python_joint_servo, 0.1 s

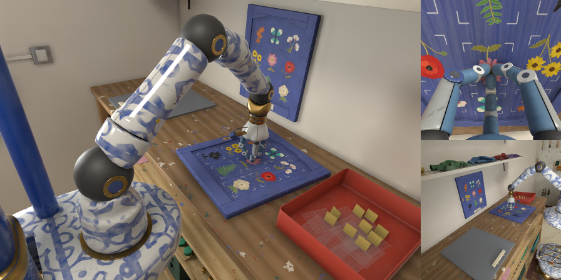R joints -4 41 7 91 -5 47 -41, 570 81 30, 1 2 -100, 59 80 2, 6, tips 0 -10 146, 9 6 146, -11 6 146. Torso joints 494. Base. Camera -29 -462 593, 51 68 -53, 81 -59 3
arm.servo_j([-0.067, 0.723, 0.121, 1.586, -0.089, 0.827, -0.717])
arm.gripper.move(0.006)
arm.move_thumb(0.000, -0.010, 0.146)
arm.move_index(0.009, 0.006, 0.146)
arm.move_middle(-0.011, 0.006, 0.146)
torso.move(0.494)
base.move(0.000, 0.000, 0.000)

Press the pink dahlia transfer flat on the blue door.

arm.servo_j([-0.063, 0.712, 0.123, 1.621, -0.087, 0.807, -0.718])
arm.gripper.move(0.011)
arm.move_thumb(0.000, -0.015, 0.148)
arm.move_index(0.011, 0.007, 0.147)
arm.move_middle(-0.012, 0.007, 0.147)
